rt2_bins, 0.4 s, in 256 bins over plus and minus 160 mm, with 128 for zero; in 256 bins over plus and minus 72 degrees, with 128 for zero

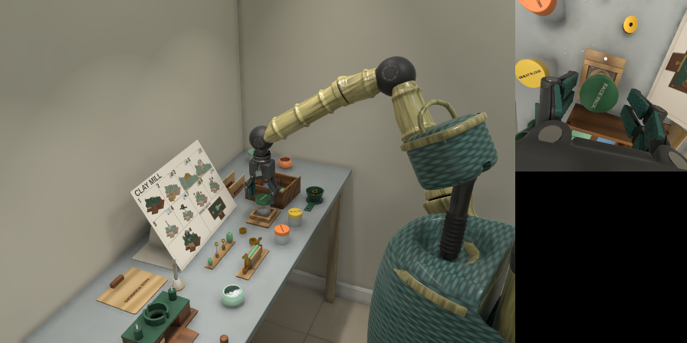R 771 -224 93, 0 0 -100, 97 23 0, 80. Camera -162 896 956, 58 -67 -46, -77 -64 -2

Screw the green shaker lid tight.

0 124 127 164 128 128 128 72
